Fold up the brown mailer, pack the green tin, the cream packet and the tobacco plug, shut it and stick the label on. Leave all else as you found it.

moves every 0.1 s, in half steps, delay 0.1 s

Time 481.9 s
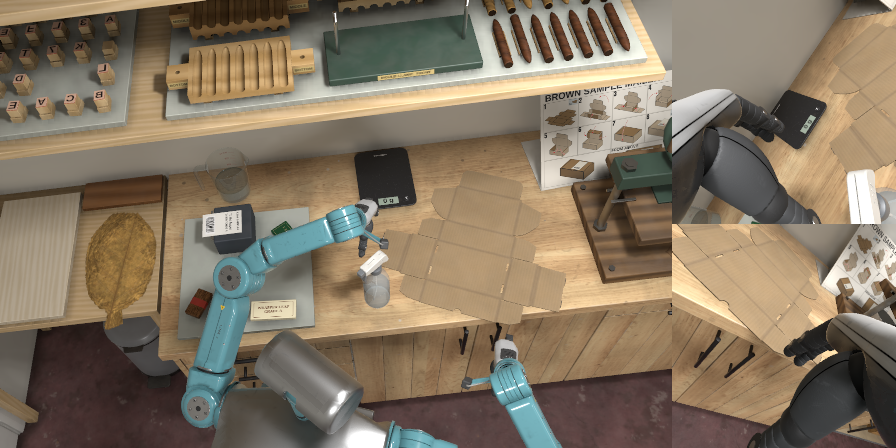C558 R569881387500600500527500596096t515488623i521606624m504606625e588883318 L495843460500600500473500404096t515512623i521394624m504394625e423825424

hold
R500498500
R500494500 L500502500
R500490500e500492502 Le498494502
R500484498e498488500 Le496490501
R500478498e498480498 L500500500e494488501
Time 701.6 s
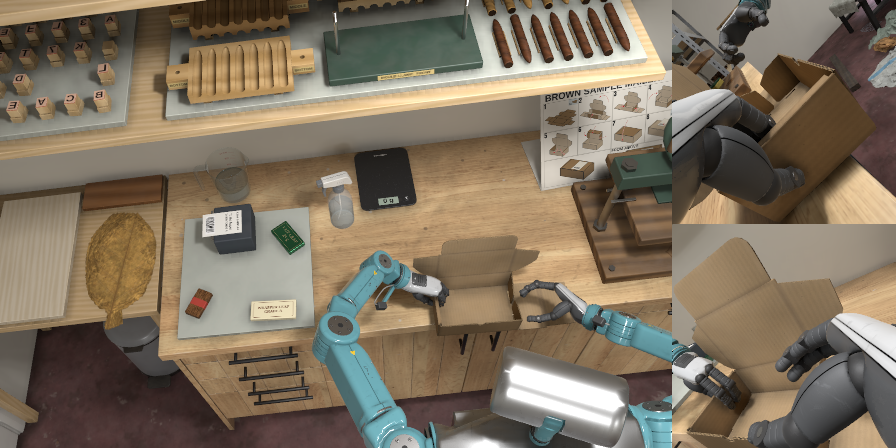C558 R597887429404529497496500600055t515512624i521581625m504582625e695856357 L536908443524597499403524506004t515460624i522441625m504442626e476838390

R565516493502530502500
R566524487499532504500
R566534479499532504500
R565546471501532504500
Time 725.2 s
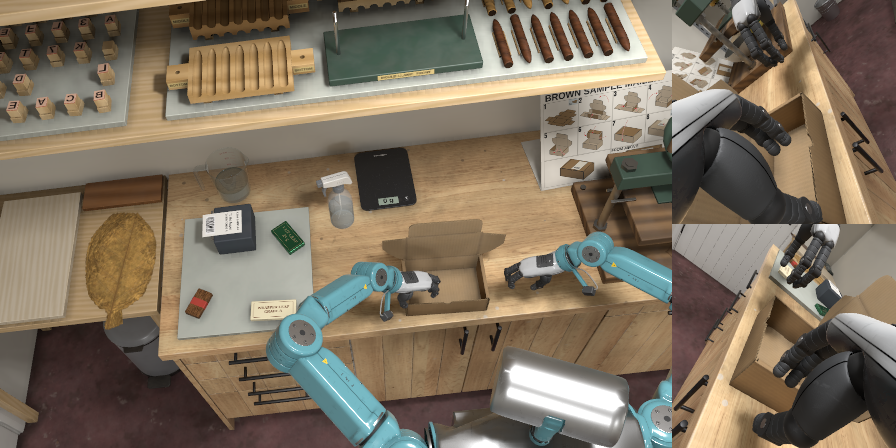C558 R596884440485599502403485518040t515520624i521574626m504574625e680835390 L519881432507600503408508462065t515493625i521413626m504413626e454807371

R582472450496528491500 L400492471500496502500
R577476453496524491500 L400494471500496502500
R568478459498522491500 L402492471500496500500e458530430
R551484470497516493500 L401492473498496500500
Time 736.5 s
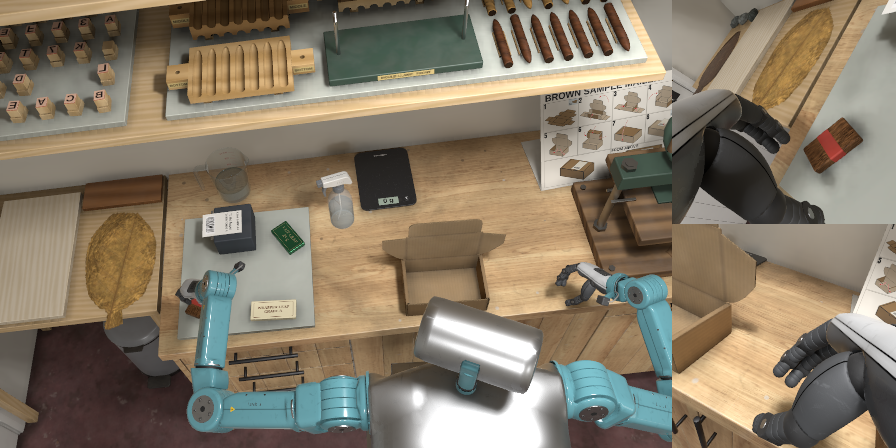C558 R614886440451587492484500599040t515520624i521574626m504575625e655871355 L381887443500600500592500462067t515494625i521412626m504412626e403852363

B515518495
B506508498
hold
hold
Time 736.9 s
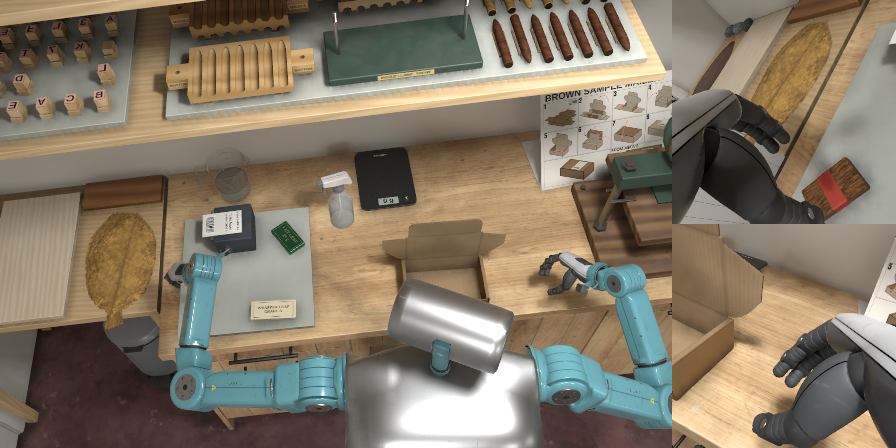C558 R608886444451587492485500599040t515520624i521574626m504575625e650871358 L376887450500600500592500461067t515494625i521412626m504412626e398852368

hold
hold
hold
hold
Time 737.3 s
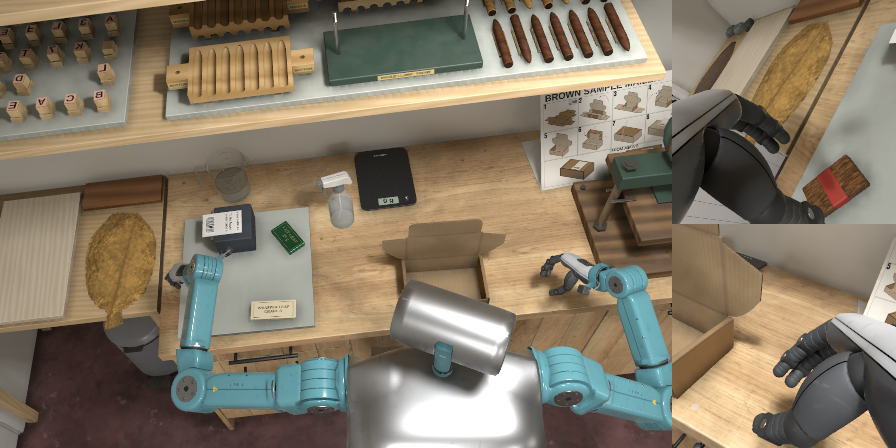C558 R608886444451587492485500599040t515520624i521574626m504575625e650871358 L376887450500600500592500461067t515494625i521412626m504412626e399852367

hold
hold
L498512502
L496526501
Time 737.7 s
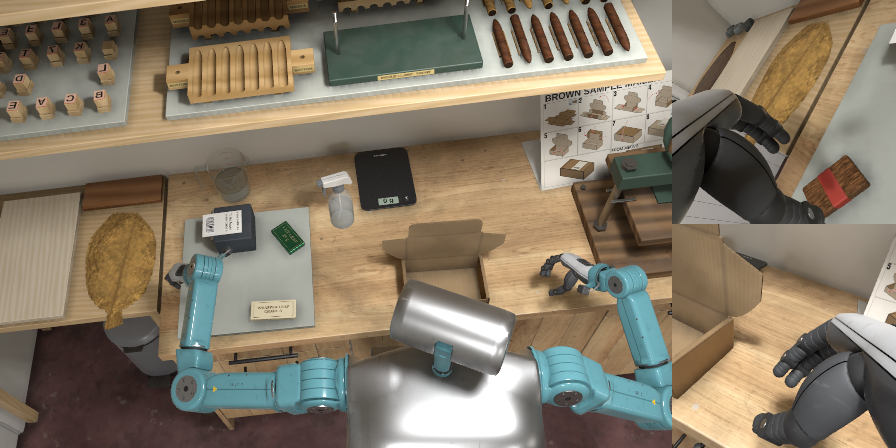C558 R608886444451587492485500599040t515520624i521574626m504575625e650871358 L376887450500600500592500461067t515494625i521412626m504412626e399852368

L493548505
L491566506500502500500
L489574506
L491572504
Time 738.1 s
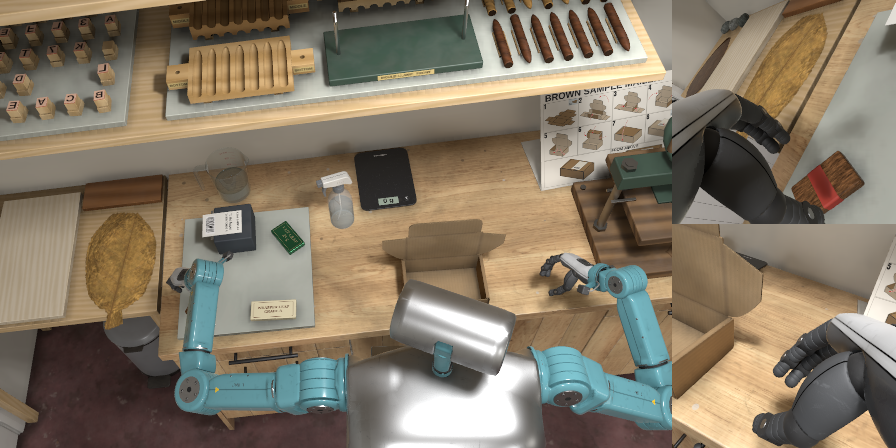C558 R608886444451587492485500599040t515520624i521574626m504575625e650871358 L374898451500600500592500460067t515494625i521412626m504412626e401857368

L495562503
L498548502
L498532500
L500522500
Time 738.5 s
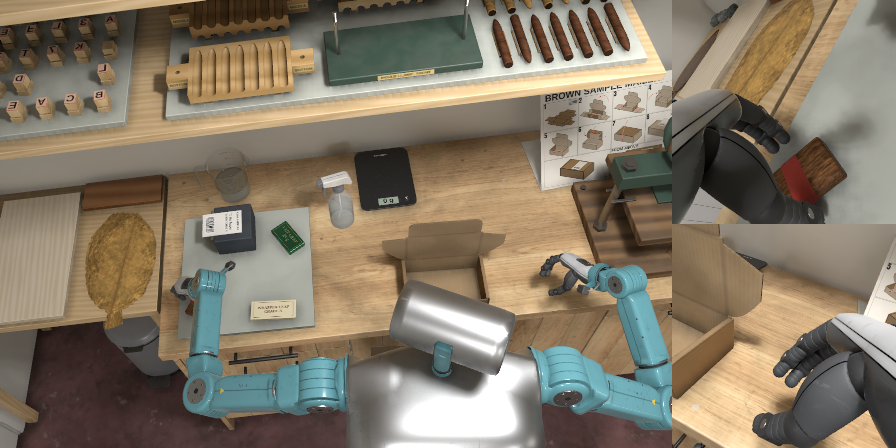C558 R608886444451587492485500599040t515520624i521574626m504575625e650871358 L373910451500600500592500460067t515494625i521412626m504412626e403862368

hold
hold
hold
Lt500496500i500504500m500505500
hold
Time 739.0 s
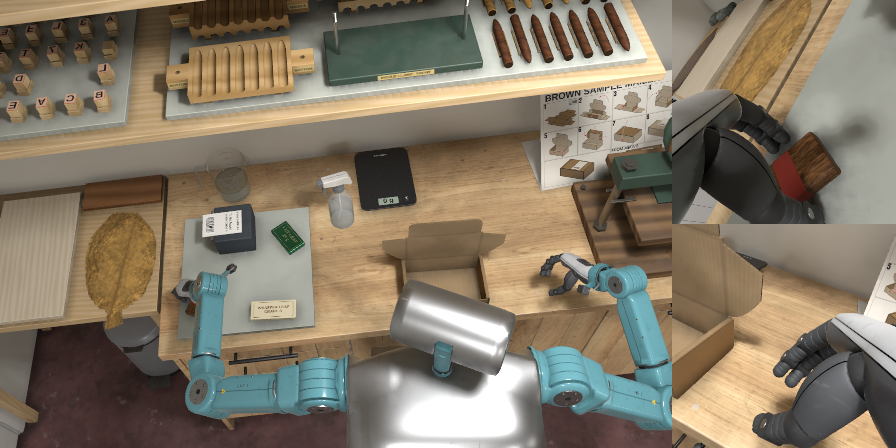C558 R608886444451587492485500599040t515520624i521574626m504575625e650871358 L373911451500600500592500460066t515494625i521413626m504412626e404863368

Lt500496500i500504500
Lt500496500i500504500m500505500
Lt500496500i500504500m500505500
Lt500496500i500505500m500505500
Lt500496500i500505500m500505500
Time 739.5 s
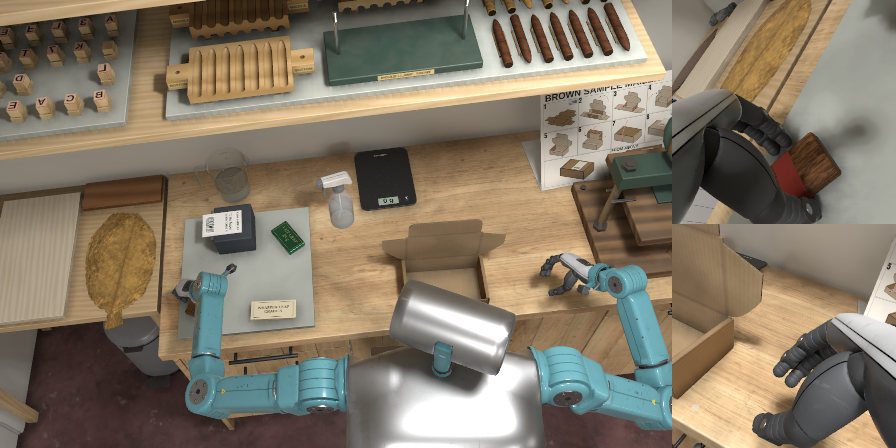C558 R608886444451587492485500599040t515520624i521574626m504575625e650871358 L373911451500600500592500460055t515488625i521420626m504416626e404863368

Lt500496500i500505500m500505500
Lt500496500i500506500m500505500
Li500506500m500506500
Lt500496500i500506500
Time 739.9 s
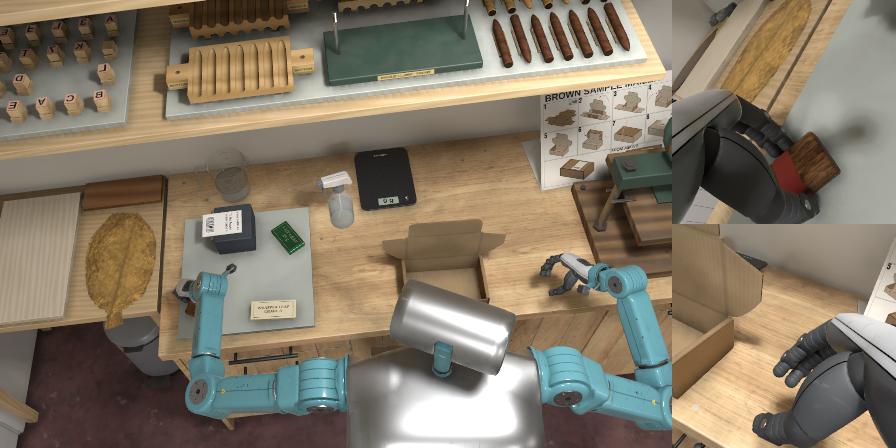C558 R608886444451587492485500599040t515520624i521574626m504575625e650871358 L373911451500600500592500460048t516485625i521426626m504418626e404863368

Lt500501500i500501500m500506500
Lm500506500
Lm500506499
Lm500506500
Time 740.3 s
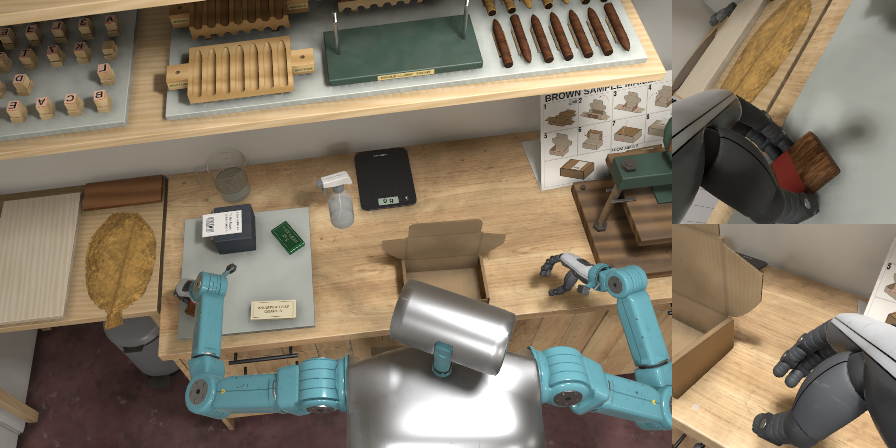C558 R608886444451587492485500599040t515520624i521574626m504575625e650871358 L373911451500600500592500460044t515485625i521426626m504425626e404863368

Lm500506500
Lt500496499i500503499m500500499
Lt500491499i500507499m500501499
Lt500486498i500509498m500503498
Lt501486498i500510498m500505499
Lt501486498
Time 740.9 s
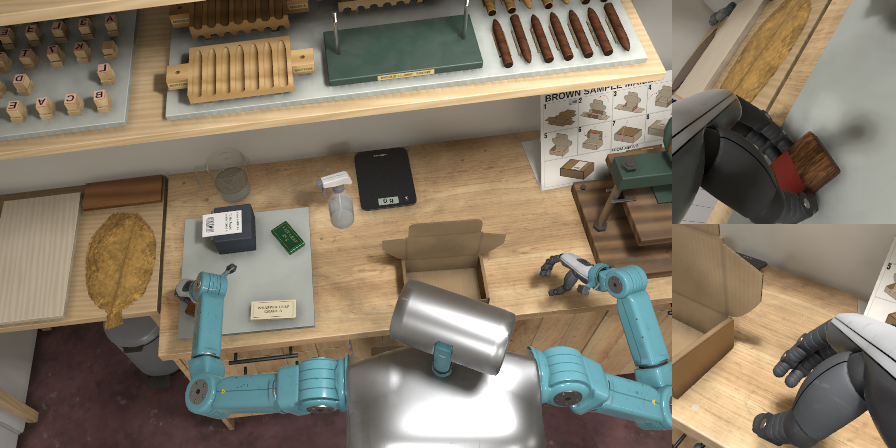C558 R608886444451587492485500599040t515520624i521574626m504575625e650871358 L373911451500600500592500460040t515483624i521428625m504427625e404863368

Li500510498
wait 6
L502492500
L502478500
L500452500
L504434499500502500500
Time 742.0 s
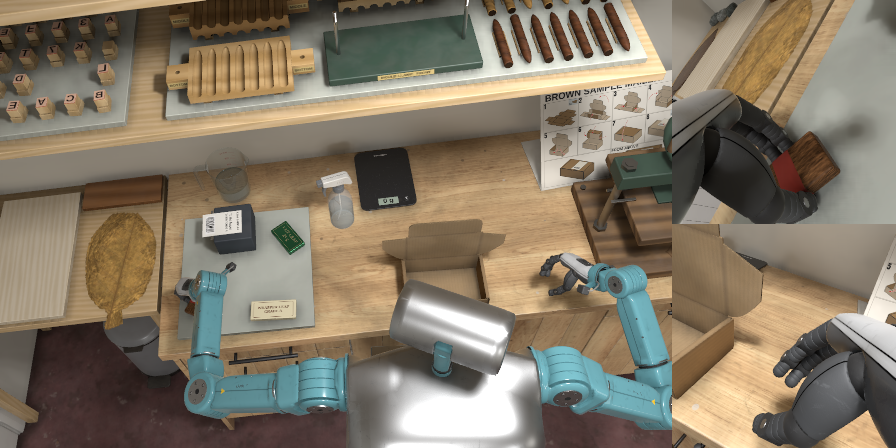C558 R608886444451587492485500599040t515520624i521574626m504575625e650871358 L374907451500600500592500460040t515483624i521428625m504428625e403861368

L521432498500508500500e483466492
L541442499500516500500
L566462500500528500500
L584480497500536500500
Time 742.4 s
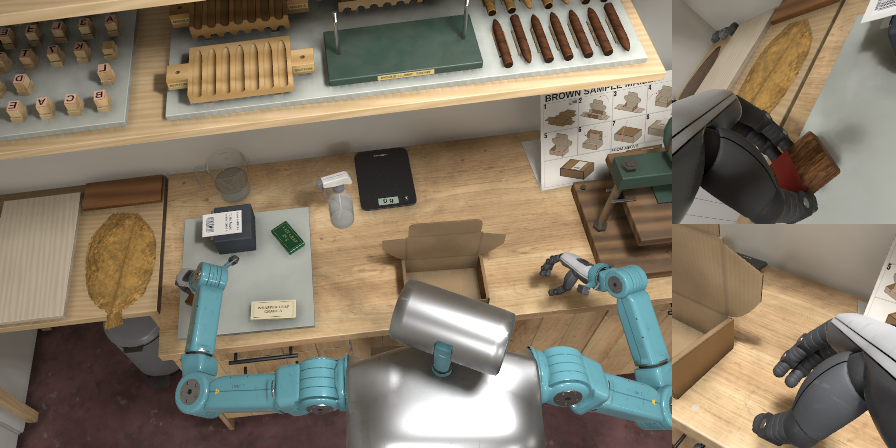C558 R608886444451587492485500599040t515520624i521574626m504575625e650871358 L382895451500600500586500449040t515483624i521428625m504428625e400855365

L595488498500538500500
L597490498498538498500
L597492498498538498500
L595492498500538500500e497496495
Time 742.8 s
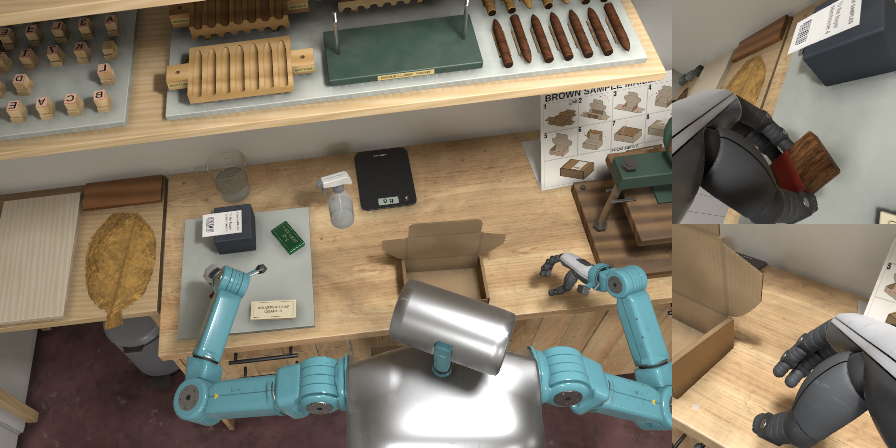C558 R608886444451587492485500599040t515520624i521574626m504575625e650871358 L402893450500600500569500428040t515483624i521428625m504428625e400856362

L595492498500538498500
L597490498498538498500
L597490498500538498500
L597490498500540500500
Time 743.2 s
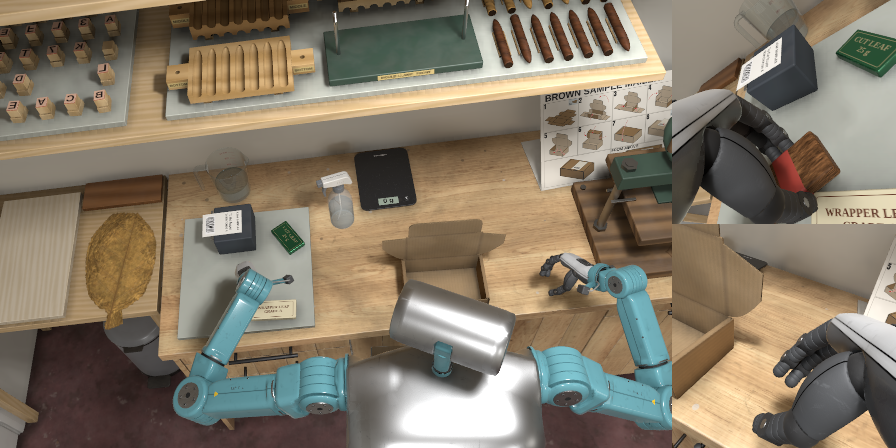C558 R608886444451587492485500599040t515520624i521574626m504575625e650871358 L425891450500600500543500410040t515483624i521428625m504428625e400855364

L597492498500540500500
L594490500500538498500
L595490498498538498500
L597490498498538498500
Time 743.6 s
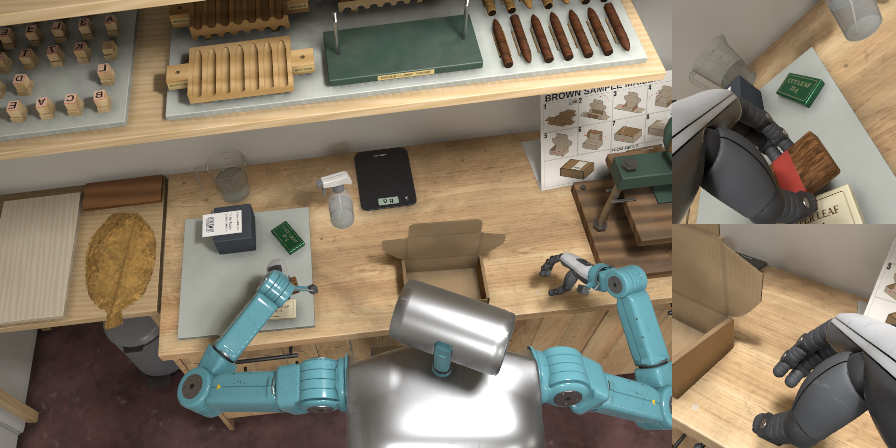C558 R608886444451587492485500599040t515520624i521574626m504575625e650871358 L442889449500600500520500402040t515483624i521428625m504428625e402858370

L597492498500538498500
L597492498500538500500
L595490498500540500500
L597490498500540498500
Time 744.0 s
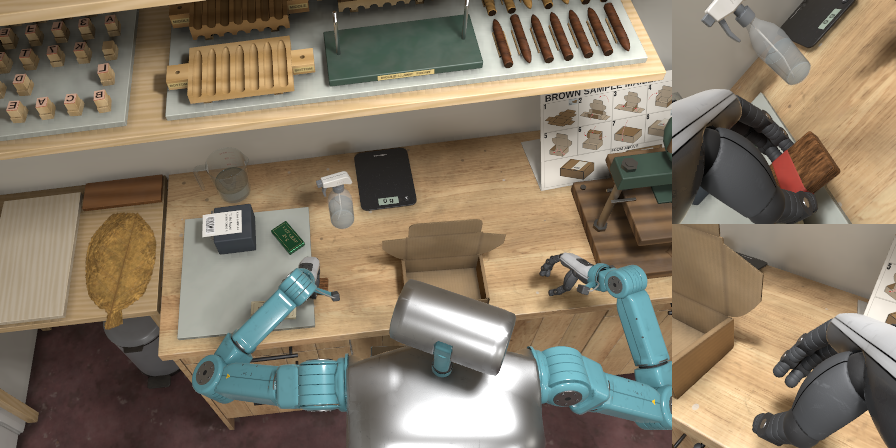C558 R608886444451587492485500599040t515520624i521574626m504575625e650871358 L463887449499600500491500400040t515483624i521428625m504428625e408865381

L597492498500538498500
L597490498500538500500
L594492500500538500500
L596494502500538498500
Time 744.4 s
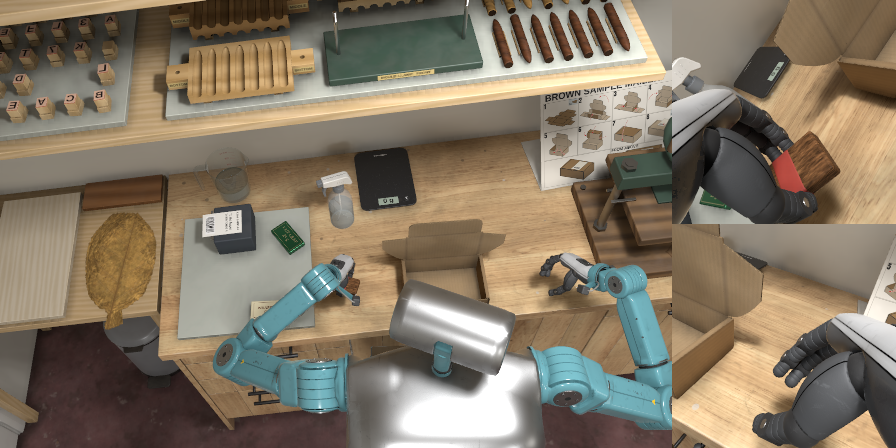C558 R608886444451587492485500599040t515520624i521574626m504575625e650871358 L483885448499600500464500407040t515483624i521428625m504428625e418871393

L595498504498538498500
L595500506500538500500
L596502508500538500500
L596504510500538498500
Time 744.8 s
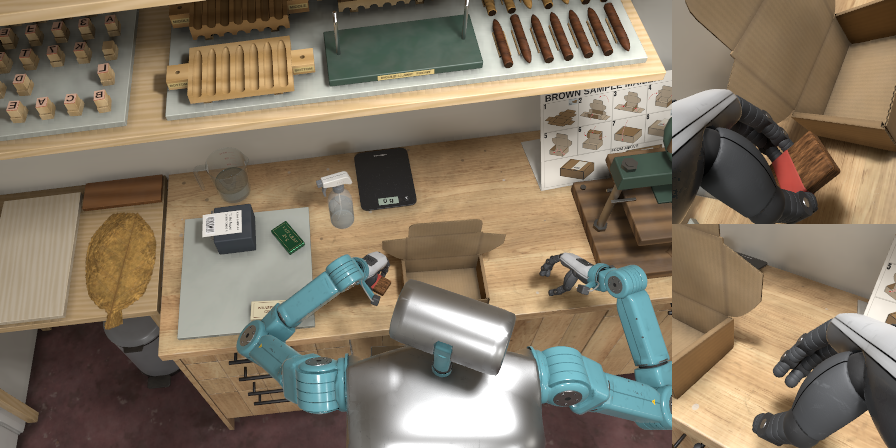C558 R608886444451587492485500599040t515520624i521574626m504575625e650871358 L503885449499600500439500420040t515483624i521428625m504428625e431873405

L596504512500540498500
L594504512500540498500
L594506510500538498500
L596506510500538500500t502487498i499510498m500505498
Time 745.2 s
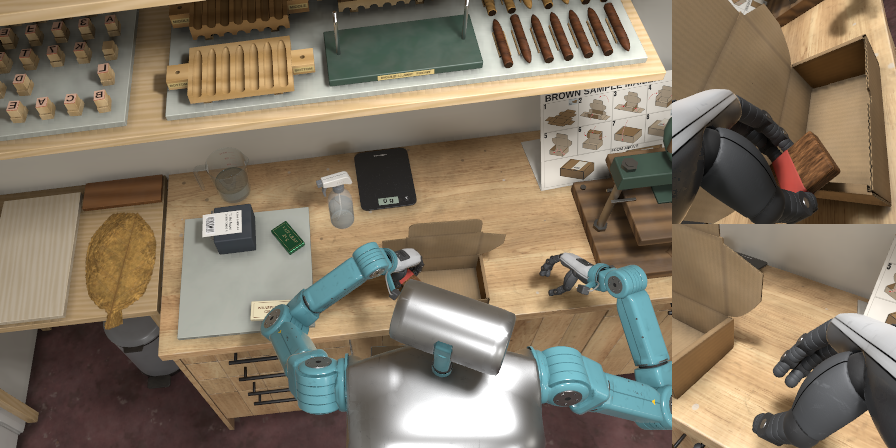C558 R608886444451587492485500599040t515520624i521574626m504575625e650871358 L523886452500600500419500441040t515483624i521428625m504428625e445873414

L596504510500538500500
L596504510500538498500
L592504511500536498500
L584504510500532498500
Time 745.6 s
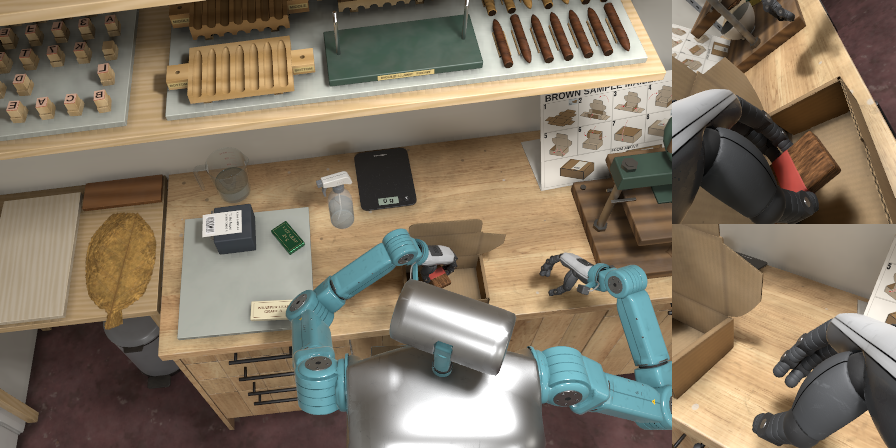C558 R608886444451587492485500599040t515520624i521574626m504575625e650871358 L546888454499600499405499468040t516483624i521428625m504428625e461869421

L562504507502524498500
L540502504502516498500
L518500502500508498500
hold
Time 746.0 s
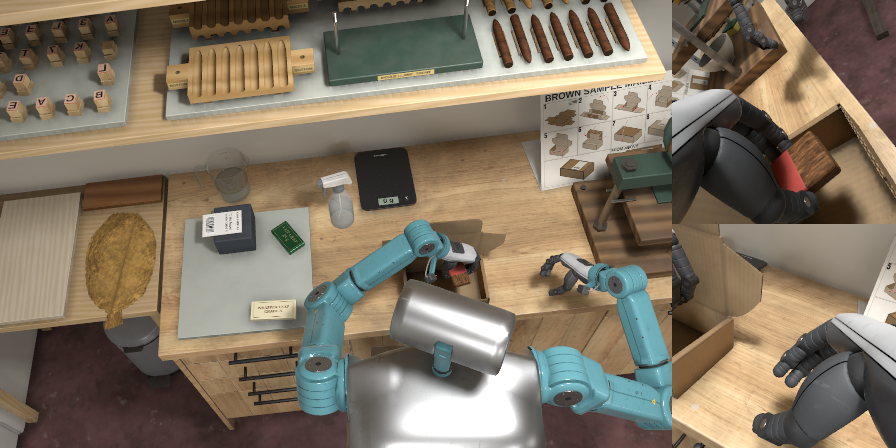C558 R608886444451587492485500599040t515520624i521574626m504575625e650871358 L553888455500600500402500478040t516483624i521428625m504428625e470867424

hold
L500510502
L497522505
L497540505t500486498m500504499
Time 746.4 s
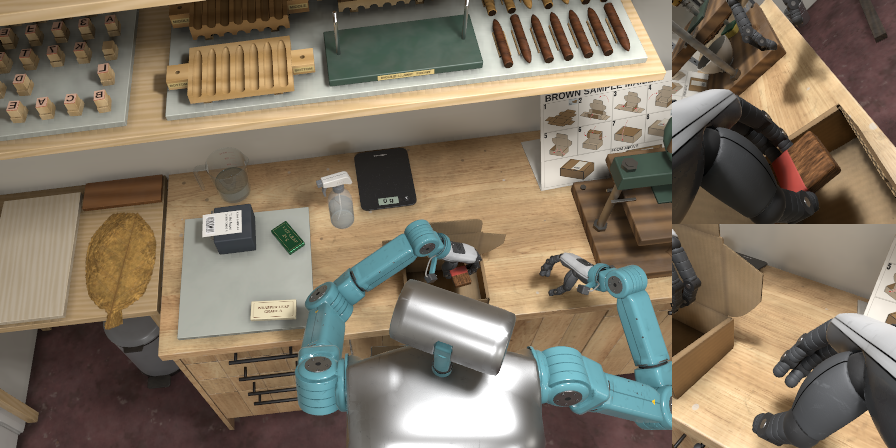C558 R608886444451587492485500599040t515520624i521574626m504575625e650871358 L553890455500600500402500478040t516483624i521428625m504428625e469868423

L499552506
L499564504
L499568504
L499566504
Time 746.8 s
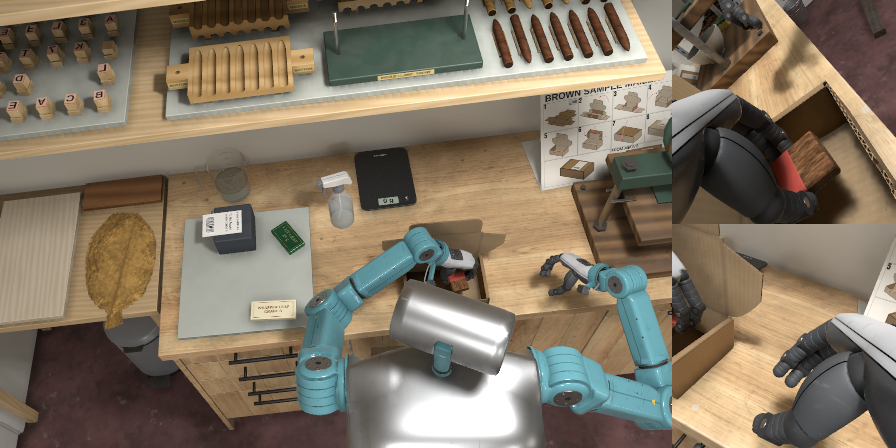C558 R608886444451587492485500599040t515520624i521574626m504575625e650871358 L553903456500600500402500478040t516483624i521428625m504428625e469873420

L500556502
L500544500
L500532500
L500520500
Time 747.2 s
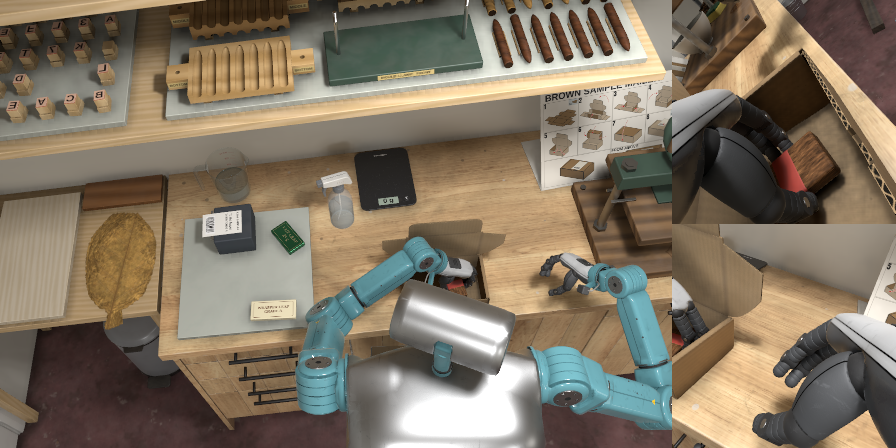C558 R608886444451587492485500599040t515520624i521574626m504575625e650871358 L553913457500600500402500478040t516483624i521428625m504428625e469876417

L500510502
L500504500
hold
hold
L500500500
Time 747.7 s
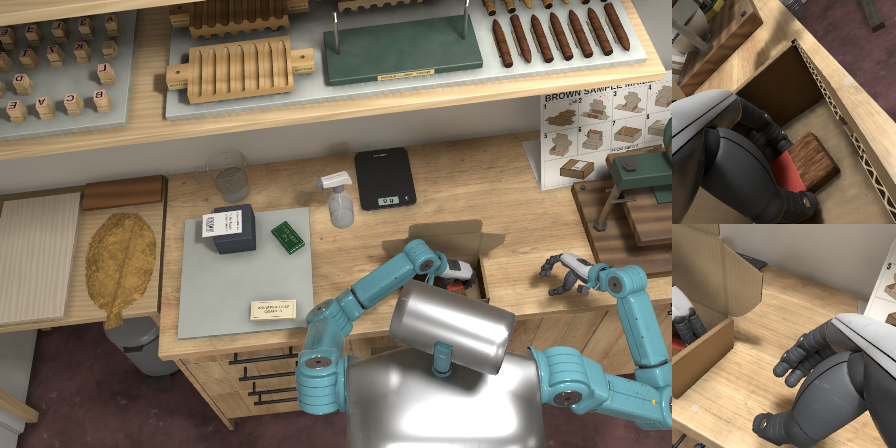C558 R608886444451587492485500599040t515520624i521574626m504575625e650871358 L553914457500600500402500478040t516483624i521428625m504428625e469876416

Lt499486498
Lt500493499i500505499m500502499
Lt501500500i500501500m500501500
Lt501501500i500499500m500499500
Lt500501500i500498500m500498500
Lt500501500i500497500m500497500
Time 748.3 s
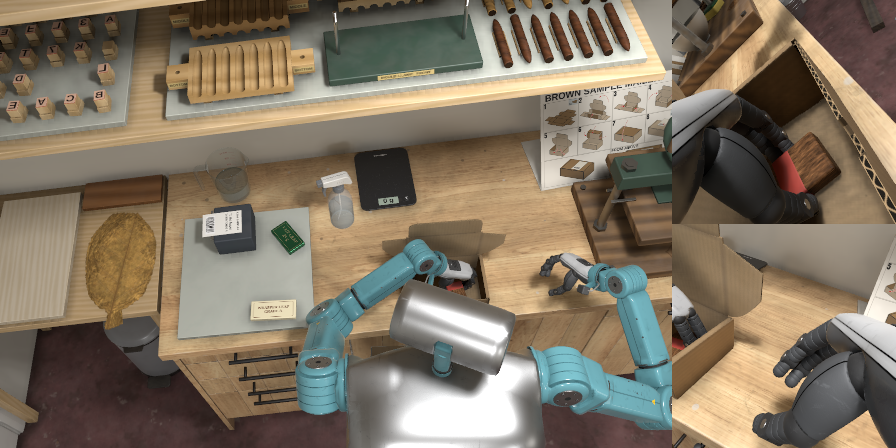C558 R608886444451587492485500599040t515520624i521574626m504575625e650871358 L553914457500600500402500478044t516486624i521427625m504427625e469876416

Lt500502500i500497500m500497500
Lt500504500i500493500m500494500
Lt500502500
Lt499500500
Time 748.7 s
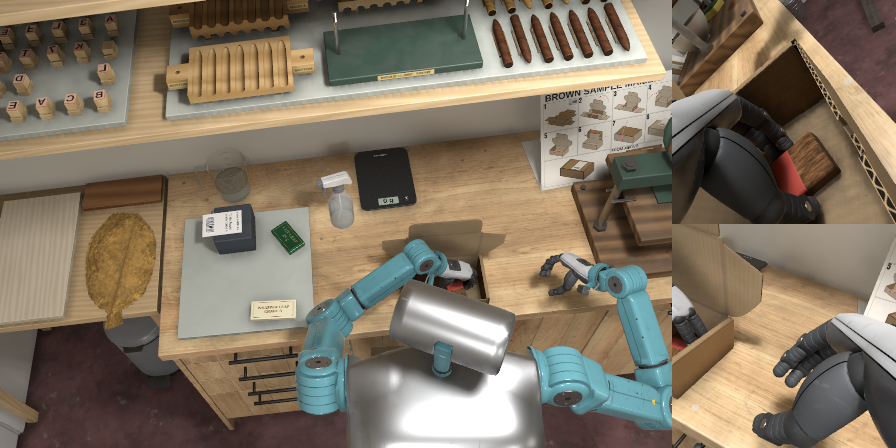C558 R608886444451587492485500599040t515520624i521574626m504575625e650871358 L553914457500600500402500478053t516489624i521421625m504421625e469876416

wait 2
Lt500499500
L500494500
L500484498
L500464498
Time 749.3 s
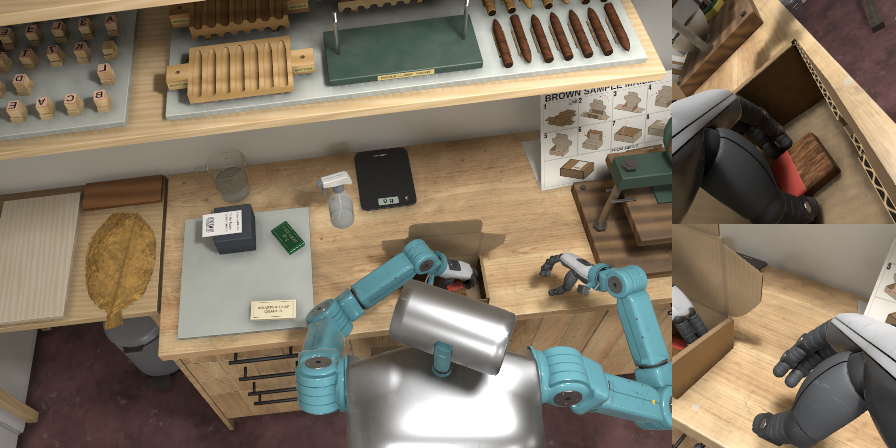C558 R608886444451587492485500599040t515520624i521574626m504575625e650871358 L553914457500600500402500478052t515487624i521419625m504420625e469876417

L499444496
L499428494
L497422493
L481422492t500506500i500495500m500494500
